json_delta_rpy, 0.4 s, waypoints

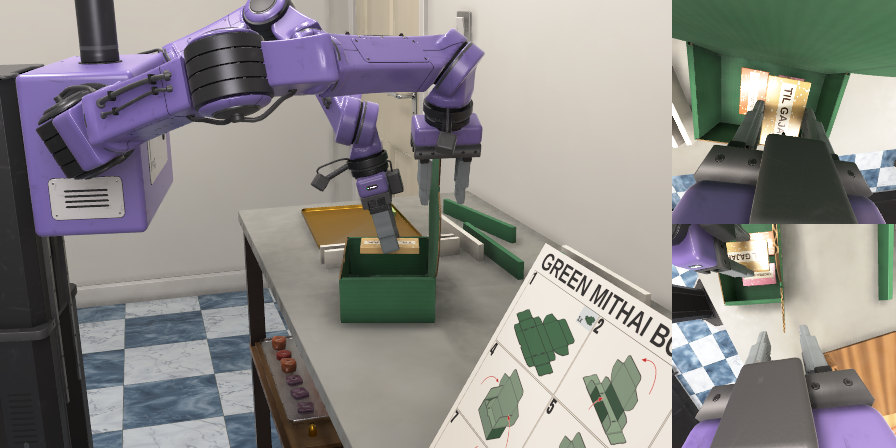R 575 -189 234, 0 31 -95, 100 -1 0, 43. L 515 -31 117, 25 -2 -97, -14 -99 -1, 55. Base. Camera 347 -1395 539, 5 96 -27, 100 -6 -3

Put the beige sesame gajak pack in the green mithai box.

{"right": {"position": {"x": 0.0, "y": 0.8, "z": 0.3}}, "left": {"position": {"x": 0.7, "y": -11.3, "z": -29.1}, "rotation": {"roll": -0.4, "pitch": -0.2, "yaw": 0.1}, "grip": 0.56}}
